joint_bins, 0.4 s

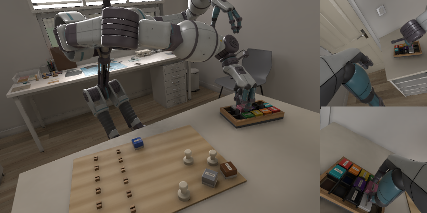R joints 123 4 -108 80 60 -88 113, 823 133 62, 4 -3 -100, 84 -55 5, 15, tips 22 33 153, 23 83 155, 9 55 81. L joints 85 89 -30 127 82 -82 39, 564 423 324, 0 0 -100, -100 0 0, 119, tips 22 14 152, 30 -130 154, 6 -130 154. Torso joints 421. Camera 1090 -558 425, -67 59 -44, 70 71 -10

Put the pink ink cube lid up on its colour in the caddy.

128 128 128 128 128 128 128 36 127 122 128 127 134 129 128 128 128 128 128 128 128 128 128 128 255 128 128 128 128 128 128 128 128 128 128
